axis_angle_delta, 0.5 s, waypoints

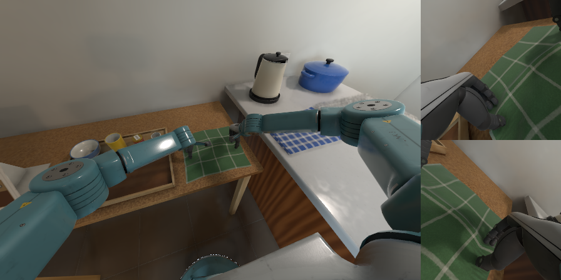R 593 -285 16, -1 0 -100, 100 -4 -1, 31, tips 15 12 125, 21 55 125, 4 62 127. L 601 -54 14, -2 0 -100, -100 4 2, 24, tips 15 -13 125, 21 -52 124, 4 -52 124. Base. Head -18 47. Camera 164 -24 551, 65 -21 -73, -30 -95 0

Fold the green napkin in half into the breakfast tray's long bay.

right position: -0.2 0.0 -0.4; rotation: -0.46 0.17 0.87 0.2; gripper: 2.6; thumb: 0.0 0.0 0.0; index: 0.0 -0.3 -0.2; middle: 0.0 -0.9 -0.3
left position: -0.1 0.0 -0.2; rotation: 0.16 0.08 0.98 0.5; gripper: 2.5; thumb: 0.0 0.1 0.0; index: 0.0 0.0 0.0; middle: 0.0 0.0 0.1
base: 0.1 0.0 0.0
